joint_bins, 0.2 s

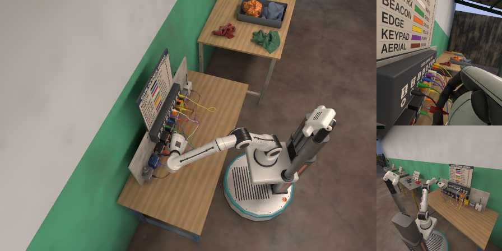R joints -14 37 69 -98 120 102, 719 -78 250, 27 -47 -84, -46 -83 32, 0, tips 25 52 155, 27 79 157, 9 64 89, -15 61 79, -31 59 72. Torso joints 466. Base. Camera 560 721 1819, 2 -50 -87, -100 5 -5

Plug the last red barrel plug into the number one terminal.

130 134 119 127 130 126 1 128 128 128 128 128 128 128 128 128 128 128 128 128 128 128 128 128 128 128
